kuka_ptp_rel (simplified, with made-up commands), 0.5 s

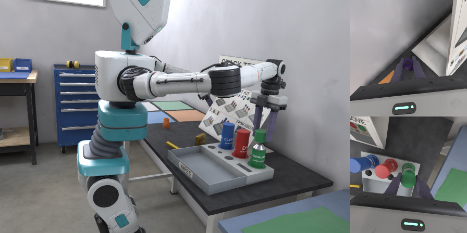R joints 107 53 -100 82 -80 95 17, 516 -350 163, 0 0 -100, 21 -98 0, 49. L joints 93 47 -105 70 -75 44 -16, 679 286 69, 48 -31 -82, -54 -84 0, 26. Torso joints 359. Base. Camera -149 -1114 489, 35 89 -28, 94 -35 8

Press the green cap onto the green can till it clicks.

R: PTP_REL {A1 -1.22, A2 0.38, A3 -0.26, A4 0.84, A5 -0.60, A6 -1.41, A7 0.38}
R: GRIP(47.5)
L: GRIP(23.5)
